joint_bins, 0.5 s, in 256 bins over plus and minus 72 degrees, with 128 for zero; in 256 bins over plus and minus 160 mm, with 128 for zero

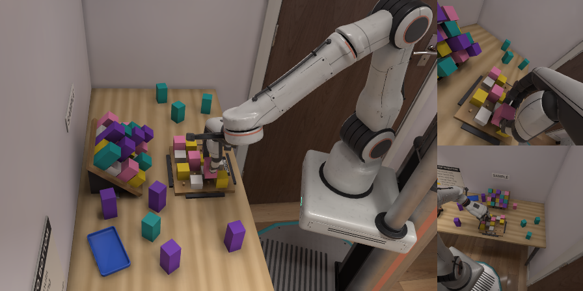R joints -35 6 123 -65 82 104, 476 115 115, 3 -3 -100, 34 -94 4, 30, tips 20 40 177, 34 90 178, 9 92 177, -15 61 80, -31 59 73. Torso joints 457. Base. Camera 381 932 892, 8 -75 -66, -97 -20 12

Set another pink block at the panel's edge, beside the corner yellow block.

127 131 131 128 122 136 28 128 128 128 128 128 128 128 128 128 128 128 128 128 128 128 128 128 128 128
